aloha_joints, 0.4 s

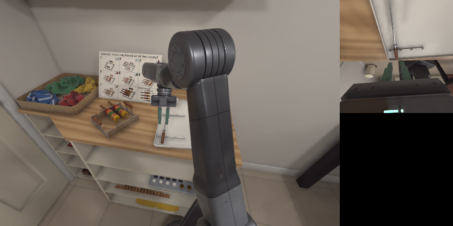R joints -64 37 70 14 100 -152, 263 399 214, -41 -28 -87, 57 -82 0, 22. Torso joints 380. Base. Head 40 39. Camera -103 57 673, 60 49 -63, 64 -77 0
[-1.116, 0.640, 1.220, 0.253, 1.741, -2.652, 0.20, 0.380, 0.000, 0.000, 0.000, 0.691, 0.681]

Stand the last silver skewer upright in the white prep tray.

[-1.118, 0.651, 1.237, 0.253, 1.713, -2.658, 0.20, 0.380, 0.000, 0.000, 0.000, 0.689, 0.681]
